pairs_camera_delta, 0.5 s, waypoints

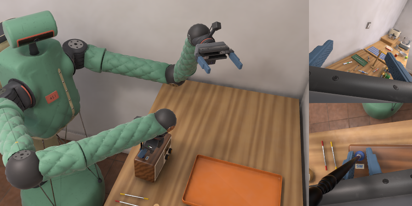R -51 199 1384, -43 65 63, 19 -62 76, 25. L 234 -121 1150, 31 65 -69, -95 15 -29, 110. Base. Camera 1171, 0 -77 -63

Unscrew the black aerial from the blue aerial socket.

R: position x=+0 y=+2 z=-1 rotation rx=+0.2 ry=+40.9 rz=+33.1 | L: position x=+0 y=+1 z=-1 rotation rx=+0.1 ry=+0.0 rz=+0.1 | base forward=+0 left=+0 turn_left=+0.0
